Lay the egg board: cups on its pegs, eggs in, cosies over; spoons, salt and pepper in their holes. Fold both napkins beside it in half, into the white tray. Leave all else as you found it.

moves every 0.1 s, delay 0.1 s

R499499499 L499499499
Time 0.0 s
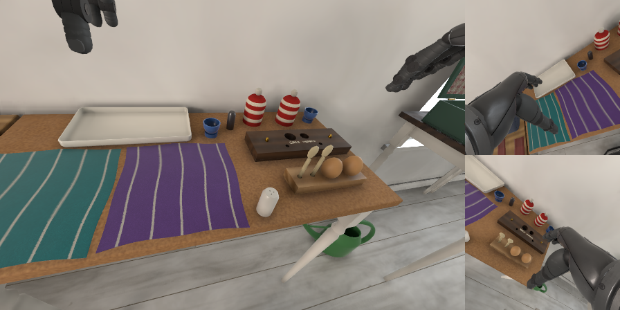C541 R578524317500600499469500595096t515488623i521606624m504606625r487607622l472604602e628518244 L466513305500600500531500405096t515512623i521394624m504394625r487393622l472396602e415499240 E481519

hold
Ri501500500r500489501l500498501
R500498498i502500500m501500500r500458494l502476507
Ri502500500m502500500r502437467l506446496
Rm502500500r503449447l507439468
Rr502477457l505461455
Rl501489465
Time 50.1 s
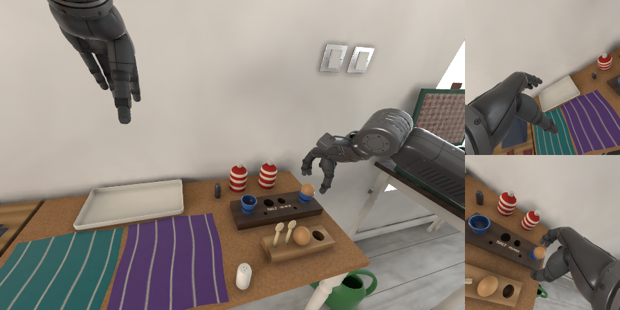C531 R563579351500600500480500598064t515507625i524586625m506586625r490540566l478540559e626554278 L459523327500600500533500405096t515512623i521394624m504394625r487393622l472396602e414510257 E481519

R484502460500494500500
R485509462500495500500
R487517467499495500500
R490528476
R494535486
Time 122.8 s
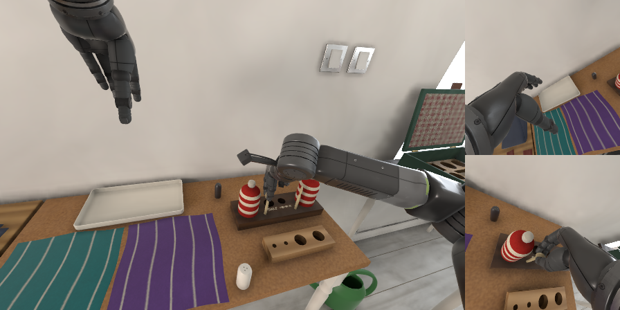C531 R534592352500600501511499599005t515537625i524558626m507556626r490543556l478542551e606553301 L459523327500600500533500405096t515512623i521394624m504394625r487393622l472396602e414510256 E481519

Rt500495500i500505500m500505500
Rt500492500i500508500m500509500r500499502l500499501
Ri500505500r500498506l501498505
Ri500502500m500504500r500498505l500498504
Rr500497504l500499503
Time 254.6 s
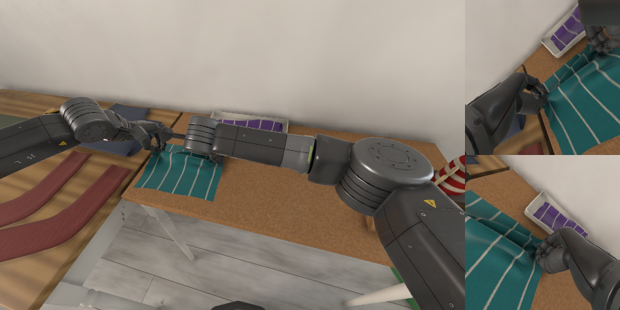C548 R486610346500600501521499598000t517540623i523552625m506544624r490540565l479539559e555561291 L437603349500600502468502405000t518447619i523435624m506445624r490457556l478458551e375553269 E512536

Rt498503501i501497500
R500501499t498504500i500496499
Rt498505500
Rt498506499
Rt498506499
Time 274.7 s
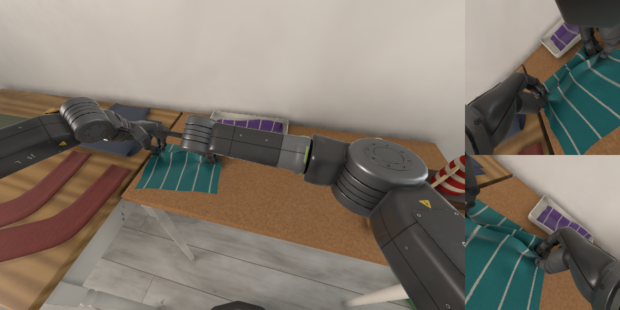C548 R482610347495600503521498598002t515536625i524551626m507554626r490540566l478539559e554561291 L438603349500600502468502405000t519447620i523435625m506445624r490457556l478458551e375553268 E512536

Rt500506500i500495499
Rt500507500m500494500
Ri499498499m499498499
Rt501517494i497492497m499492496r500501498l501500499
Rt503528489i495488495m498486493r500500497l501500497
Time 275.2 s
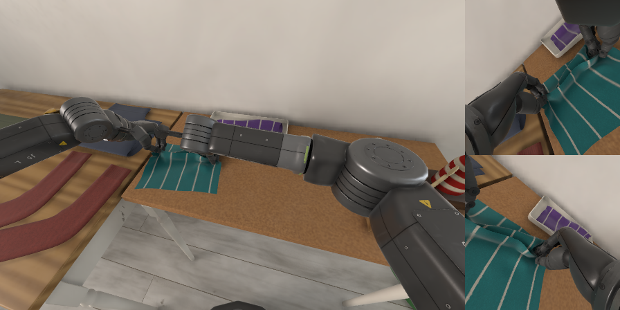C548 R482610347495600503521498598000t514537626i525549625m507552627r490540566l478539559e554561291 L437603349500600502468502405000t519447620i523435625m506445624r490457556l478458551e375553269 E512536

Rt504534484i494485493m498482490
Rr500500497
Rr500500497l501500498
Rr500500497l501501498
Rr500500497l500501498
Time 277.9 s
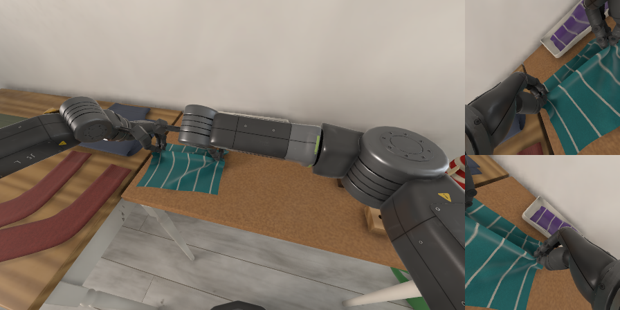C548 R486603344500600502521498598000t513539625i525547625m505550626r490543556l478542551e556556291 L438603349500600502468502405000t519447620i523435625m506445624r490457556l478458551e375553268 E512536

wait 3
Lt499486492
hold
R501497499 L500496499500499500500t499486493
R501494499500499501500 L501493499
R501490498501498501500 L501489500501498499500
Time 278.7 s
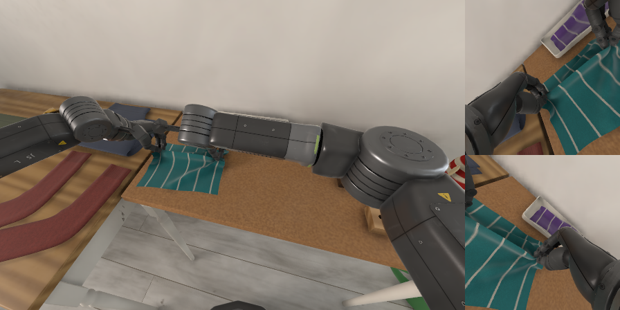C547 R485600345500600502521498598000t513539625i525547625m505550626r490543556l478542551e556553293 L437600351500600502468502405000t519446620i523434625m506447624r490457556l478458551e373551272 E512536

R502487498501497501500 L502487500501497498500t499485492i499512496
R501482498501496501500 L502484500501496498500m499510494
R502479498501496502500 L503481499501497498500
R502477497503498501500 L504477500502498498500i498513496
R503476496504500500500e503486499 L504476499504500498500
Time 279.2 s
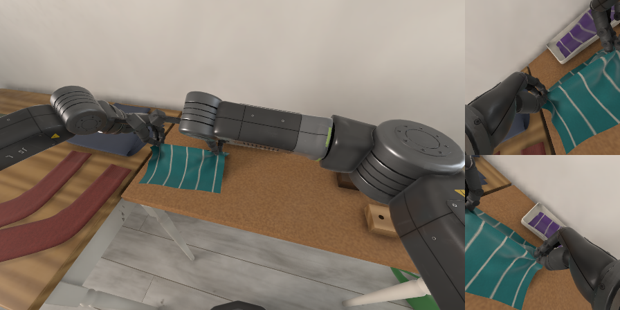C547 R486592345498600504516496599000t513539625i525547625m505550626r490543556l478542551e559550293 L439592352504600504473505404000t520446620i524434625m506448624r490457556l478458551e373549272 E512536

R503475496505501499500e501479499 L504475499505501499500
R504475497505501499500e502474498 L504475499505501499500
R506476498504501499500e503476498 L507476500504501499500
R508476499504501499500 L509476501504502499500
R511478499504501499500 L512478500504502499500
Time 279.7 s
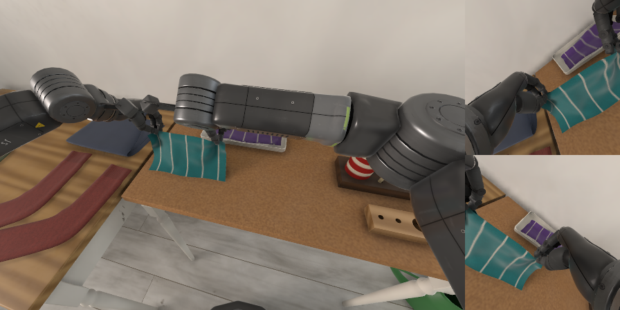C547 R488581345500599512518488598000t513539625i525547625m505550626r490543556l478542551e561540292 L441581353506599511471512405000t520446620i524434625m506448623r490457556l478458551e374548272 E512536

R513478498505501499500 L514479500505501499500
R516480499505501499500 L516481500505500499500
R517481499505500499500 L517482501505500499500
R519483500505500499500 L519484501505500499500
R520484500505500498500 L520485501505500499500
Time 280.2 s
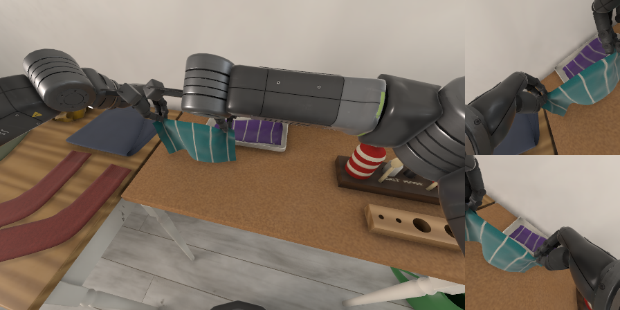C548 R496573343501598521518480596000t513539625i525547625m505550626r490543556l478542551e568537289 L449574351508598519471521407000t520446620i523434625m506448623r490457556l478458551e377548272 E512536

R520485501505501498500 L520485501505500499500
R520485501505500499500e516491495 L520486502505501498500e507495509
R521487502505500499500 L521488502506501498500e508494510
R522488502505500499500 L522489503506500499500
R522490503505500499500 L522490504505500499500
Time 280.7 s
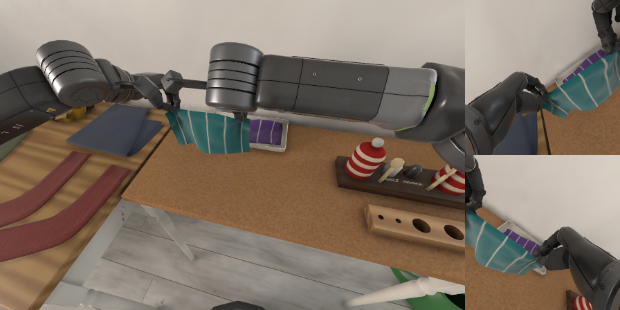C548 R505567345504596529517471594000t513539625i525547625m505550626r490543556l478542551e577534287 L460568353510595528471530409000t520446620i523434625m506448623r490457556l478458551e381546278 E512536

R523491505504501499500 L522491506503500499500
R523493506503500499500 L522493507502500499500
R523494507502500499500 L522494507503500499500
R522495507502500499500e515507496 L521496507
R520496507503500499500e514507496 L519497507503500500500
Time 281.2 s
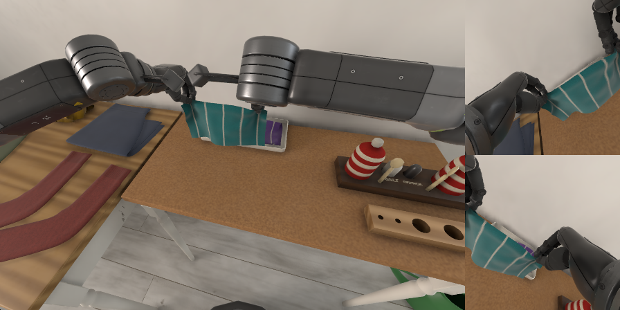C548 R516564349505594534517466592000t513539625i525547625m505550626r490543556l478542551e585534284 L470565357512594533471535411000t520446620i523434625m506448623r490457556l478458551e387545286 E512536

R518498506 L517497506
R515498505502500500500 L515498505502500500500
R512498503 L511498504502500499500
R509498502501500500500 L508498502
R505498501 L505498500
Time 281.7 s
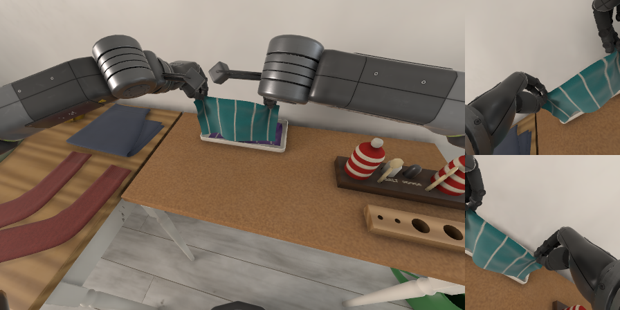C548 R523563352506593536517463591000t513539625i525547625m505550626r490543556l478542551e590536282 L477565361512593535472537412000t520446620i523434625m506448623r490457556l478458551e392545291 E512536

hold
hold
R501499499
hold
hold
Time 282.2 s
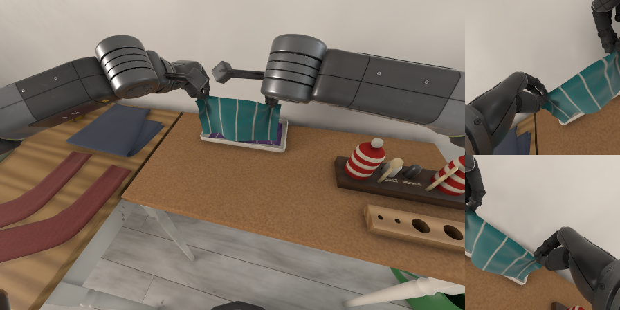C548 R523563352506593536517463591000t513539625i525547625m505550626r490543556l478542551e590536282 L477565361512593536472538412000t520446620i523434625m506448623r490457556l478458551e392545291 E512536

hold
hold
hold
hold
hold
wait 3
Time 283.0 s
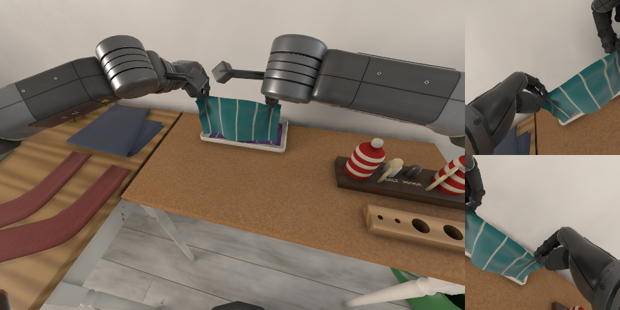C548 R523563352506593536517463591000t513539625i525547625m505550626r490543556l478542551e590536282 L477565361512593536472538412000t520446620i523434625m506448623r490457556l478458551e392545291 E512536

hold
hold
hold
hold
hold
hold
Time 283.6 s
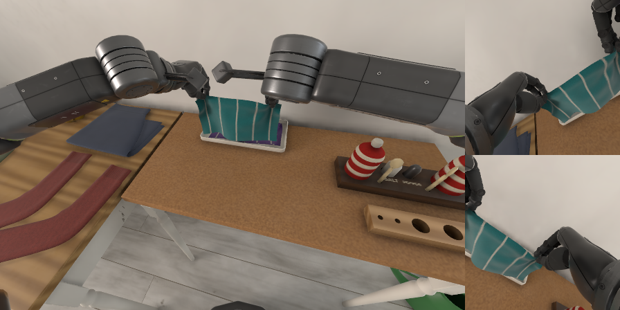C548 R523563352506593536517463591000t513539625i525547625m505550626r490543556l478542551e590536282 L477565361512593536472538412000t520446620i523434625m506448623r490457556l478458551e392545291 E512536

hold
hold
hold
hold
hold
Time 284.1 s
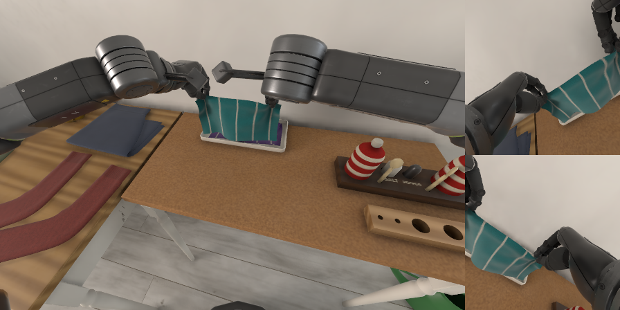C548 R523563352506593536517463591000t513539625i525547625m505550626r490543556l478542551e590536282 L477565361512593536472538412000t520446620i523434625m506448623r490457556l478458551e392545291 E512536

hold
hold
hold
hold
hold
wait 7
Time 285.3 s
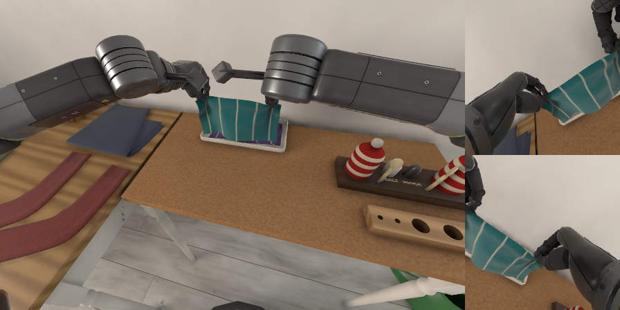C548 R523563352506593536517463591000t513539625i525547625m505550626r490543556l478542551e590536282 L477565361512593536472538412000t520446620i523434625m506448623r490457556l478458551e392545291 E512536

hold
hold
hold
hold
hold
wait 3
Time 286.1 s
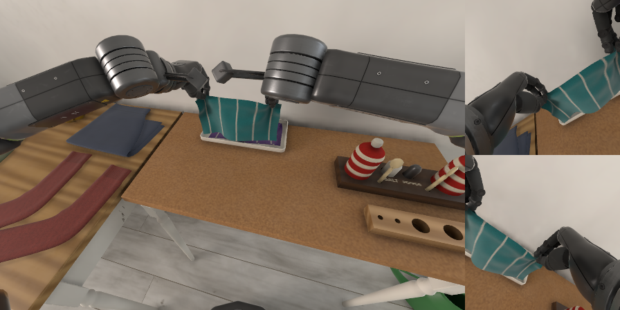C548 R523563352506593536517463591000t513539625i525547625m505550626r490543556l478542551e590536282 L477565361512593536472538412000t520446620i523434625m506448623r490457556l478458551e392545291 E512536

R502499501501500500500 L501498501
R502499503 L502499504
R504499507 L503499507501500500500
R504499509 L504499510
R505499512501500500500 L504499512
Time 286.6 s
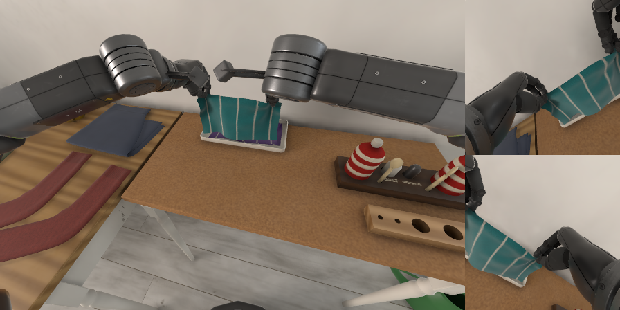C548 R524563355506593537517463591000t513539625i525547625m505550626r490543556l478542551e590537283 L478565364512592536472538412000t520446620i523434625m506448623r490457556l478458551e394545292 E512536

R505499514 L505499515501500500500
R506499517 L506499517
R507499518501500499500 L506499518
R507499518502500499500e496500502 L506499518502500500500
R507499518e496500502 L506499519
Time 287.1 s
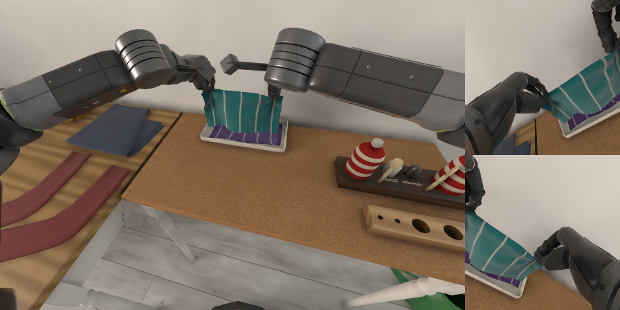C548 R527564364507592538517461591000t513539625i525547625m505550626r490543556l478542551e588538283 L480565373512592537471539412000t520446620i523434625m506448623r490457556l478458551e399545296 E512536

R506498518e496502502 L506499519
R507499519502500500500e495503503 L506498519501500499500
R507499519 L506499518502500499500e513498508
R507499518 L506499518
R506498518501500500500 L506498518
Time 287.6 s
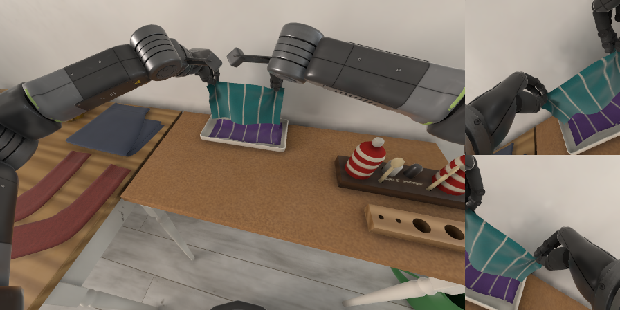C548 R529563374507591540517460590000t513539625i525547625m505550626r490543556l478542551e586538284 L483565383513591539472541413000t520446620i523434625m506448623r490457556l478458551e404544299 E512536

R506500518502500500500 L506499518501499500500
R507500519 L507500519502499500500
R507501518 L507501519
R506501518501500500500 L506502518502500499500
R506502517502500500500 L505502517
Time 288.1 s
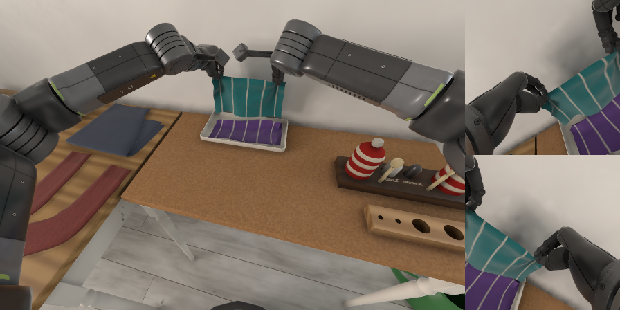C548 R532564384507591541517458589000t513539625i525547625m505550626r490543556l478542551e582540286 L486566393513590540472543414000t520446620i523434625m506448623r490457556l478458551e411545303 E512536

R505504516 L505504516
R505507513502500499500 L504506513501500500500
R504509509 L503509509
R502509504 L502509505
R501507501 L501508501
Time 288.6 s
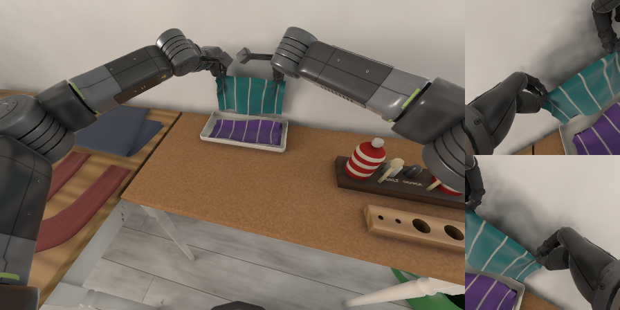C548 R534568390508590543516456589000t513539625i525547625m505550626r490543556l478542551e578543287 L487570399514590541472544414000t520446620i523434625m506448623r490457556l478458551e415547305 E512536

R501505499 L501505499
R501503499
hold
hold
R501498498
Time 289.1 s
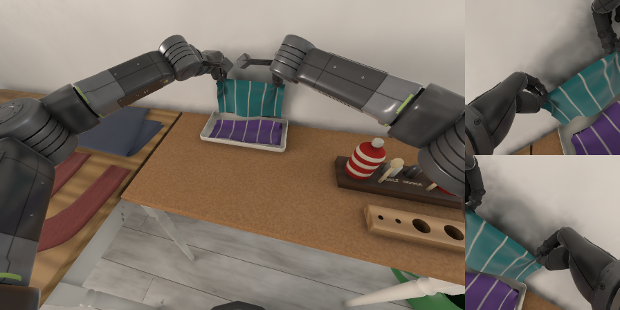C548 R534570391508590543516456588000t513539625i525547625m505550626r490543556l478542551e578545288 L488572399514590542472544414000t520446620i523434625m506448623r490457556l478458551e415548305 E512536

hold
hold
hold
hold
hold
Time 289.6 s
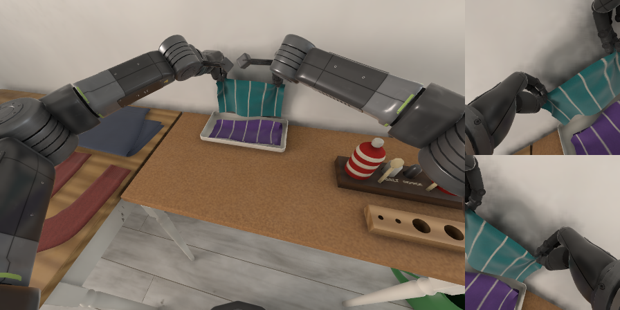C548 R534570391508590543516456588000t513539625i525547625m505550626r490543556l478542551e578545288 L488572399514590542472544414000t520446620i523434625m506448623r490457556l478458551e415548305 E512536

hold
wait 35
R501500498 L500500498
R501501498e500499500 L500502498
R501503497 L500504498
R500504497 L500505498
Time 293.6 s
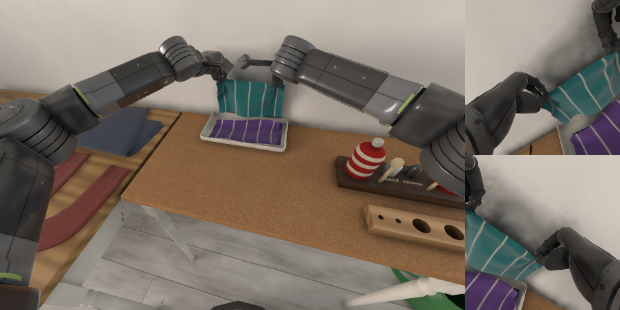C548 R534571390508590543516456588000t513539625i525547625m505550626r490543556l478542551e579544288 L487573399514590542472544414000t520446620i523434625m506448623r490457556l478458551e415549305 E512536

R500506496 L500505496501501500500
R500508494500501501500 L500507495500501500500
R500508493499501501500 L500508494
R500508493 L500507493499500501500
R500507493498500500500 L499507492498500501500
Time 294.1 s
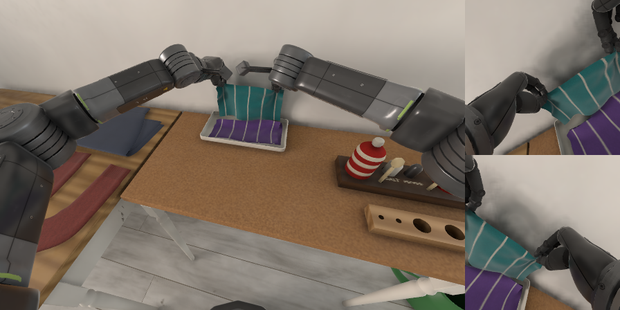C548 R533575388508590542518457589000t513539625i525547625m505550626r490543556l478542551e580546287 L487576397514590541472543415000t520446620i523434625m506448623r490457556l478458551e413551305 E512536

R499508492498499500500 L499507491
R499507491498499501500 L498507491498499500500
R499507491498500501500 L498507491497499501500
R499507491497500501500 L499506491497500501500
R500507492496499501500 L499506491497500501500
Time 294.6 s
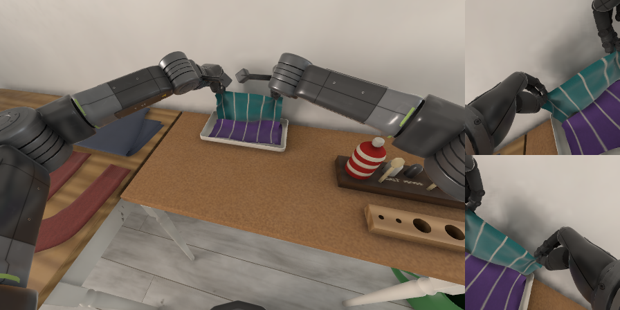C548 R532579384507592539517461590000t513539625i525547625m505550626r490543556l478542551e582548287 L486581393513592537472539413000t520446620i523434625m506448623r490457556l478458551e411551304 E512536

R500507492496499501500 L499506491497499501500
R500507492497499501500 L499506491497499501500
R499508492497499501500e501501499 L499506491497499501500
R499508492497500501500 L499507491497500501500
R499507492497500501500 L499507491497500501500
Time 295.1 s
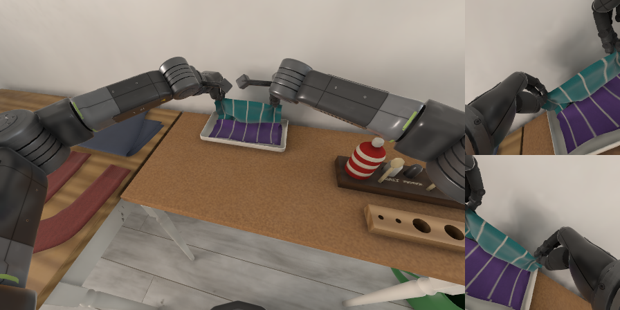C548 R532584381505594533517467593000t513539625i525547625m505550626r490543556l478542551e583548286 L485585389511594533472534410000t520446620i523434625m506448623r490457556l478458551e410552303 E512536

R500508492497499501500 L498508492496500501500
R500508493496499501500 L499507492496499501500
R500507493496500501500 L499507492496499501500
R499507493496500501500 L499507492496500501500
R499507493497499501500 L499507493496500501500
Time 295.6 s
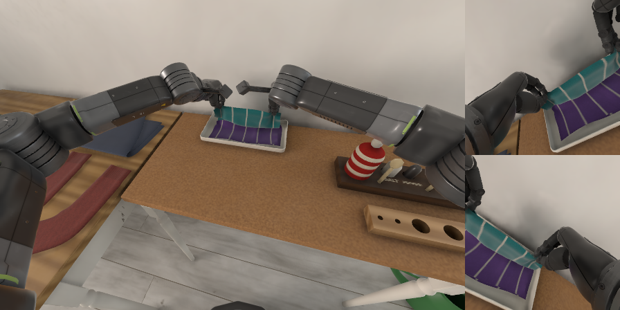C548 R531589378503596527517473595000t513539625i525547625m505550626r490543556l478542551e584551286 L484590385509596526472528408000t520446620i523434625m506448623r490457556l478458551e409553303 E512536

R500508493496499501500 L500507493496500501500
R500508493 L500507493497499501500
R500506494497500501500 L500505494497500501500
R500505495 L499504495
R501502497498500500500 L500502496498500500500
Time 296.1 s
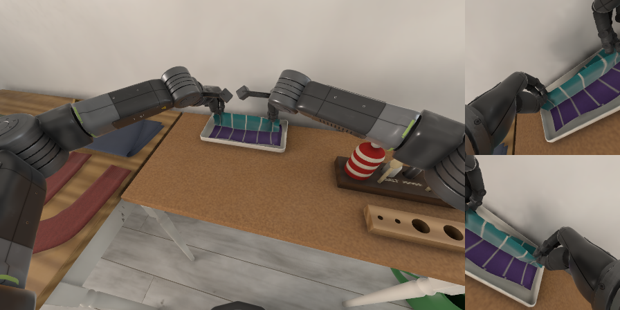C548 R530593375501598522516478596000t513539625i525547625m505550626r490543556l478542551e585552286 L484593383508597521472522407000t520446620i523434625m506448623r490457556l478458551e409553303 E512536

R501502497 L500502496
R501500498499500500500
hold
hold
hold
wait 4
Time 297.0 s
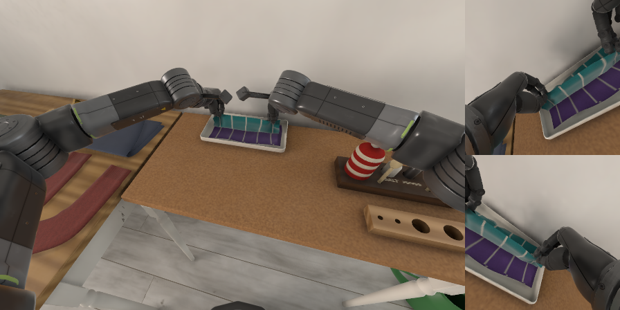C548 R530594375502598521516479597000t513539625i525547625m505550626r490543556l478542551e585553286 L484594382508598520472521406000t520446620i523434625m506448623r490457556l478458551e408554303 E512536

hold
R500499497 L500499498
R500500496 L500500497
R500502496501500500500 L500501496501500500500
R500503495502500500500 L499502495
R500504494 L499504493502499500500
R500504493502499500500 L499505492502499500500
